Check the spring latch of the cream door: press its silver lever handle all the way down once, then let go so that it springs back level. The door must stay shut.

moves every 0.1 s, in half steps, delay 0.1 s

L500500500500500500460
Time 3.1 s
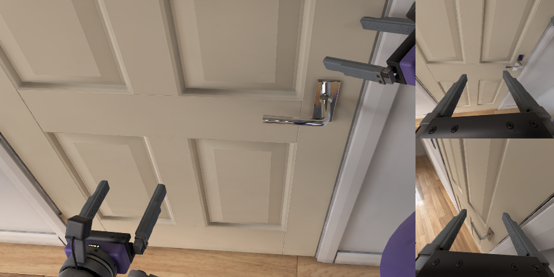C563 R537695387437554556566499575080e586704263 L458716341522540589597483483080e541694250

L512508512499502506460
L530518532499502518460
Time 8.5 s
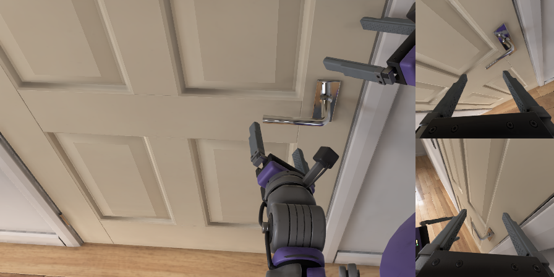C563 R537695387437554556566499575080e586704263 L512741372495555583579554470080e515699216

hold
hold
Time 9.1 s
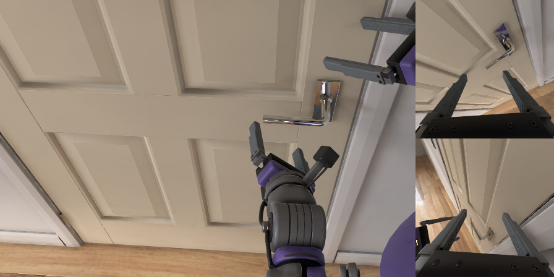C563 R537695387437554556566499575080e586704263 L512741372495555583579554470080e515699216

hold
hold
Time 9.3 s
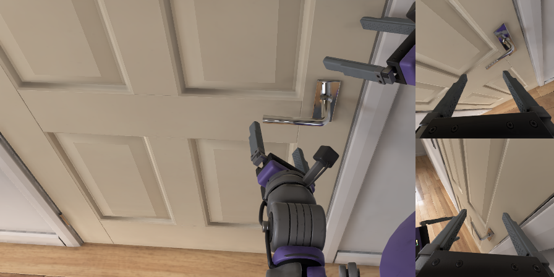C563 R537695387437554556566499575080e586704263 L512741372495555583579554470080e515699216

hold
hold
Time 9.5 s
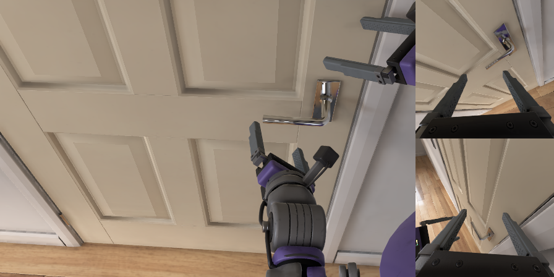C563 R537695387437554556566499575080e586704263 L512741372495555583579554470080e515699216

hold
hold
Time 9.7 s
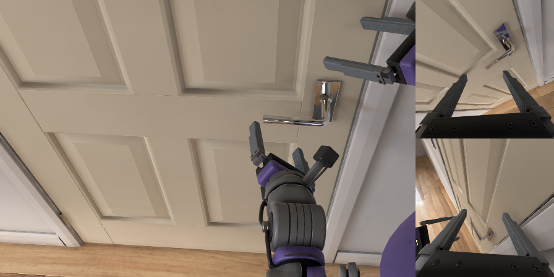C563 R537695387437554556566499575080e586704263 L512741372495555583579554470080e515699216

hold
hold
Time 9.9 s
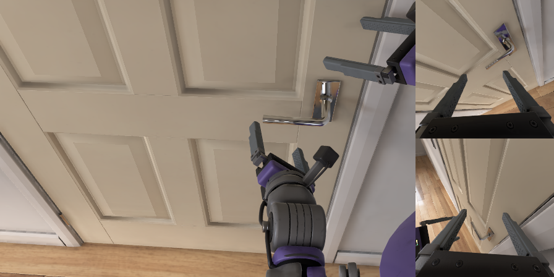C563 R537695387437554556566499575080e586704263 L512741372495555583579554470080e515699216

hold
hold
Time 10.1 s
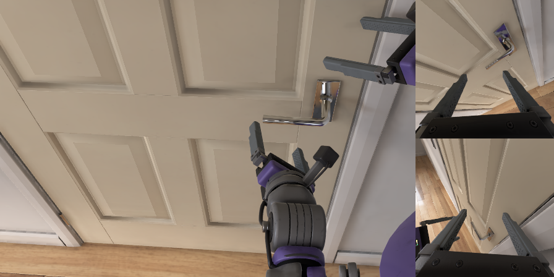C563 R537695387437554556566499575080e586704263 L512741372495555583579554470080e515699216

done
